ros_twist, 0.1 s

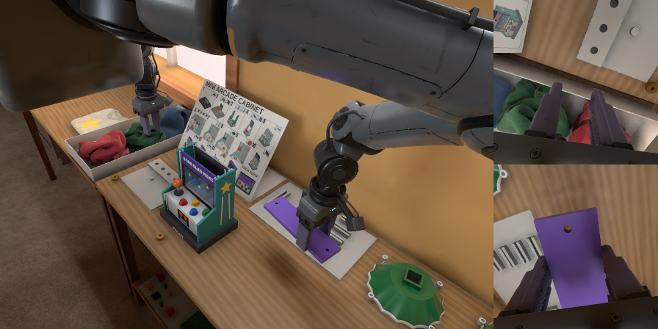R 323 -336 195, 1 0 -100, -99 15 -1, 59. L 334 372 141, 0 0 -100, -99 -17 0, 33. Base. Camera -122 -534 728, 58 55 -60, 71 -70 6

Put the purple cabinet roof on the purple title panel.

right_twist: {linear: {x: -0.013, y: 0.132, z: 0.208}, angular: {x: -0.02, y: 0.02, z: 0.12}}
right_gripper: {position: 0.049}
left_twist: {linear: {x: 0.000, y: 0.000, z: 0.000}, angular: {x: 0.00, y: 0.00, z: 0.00}}
left_gripper: {position: 0.033}
cmd_vel: {linear: {x: 0.000, y: 0.000}, angular: {z: 0.00}}
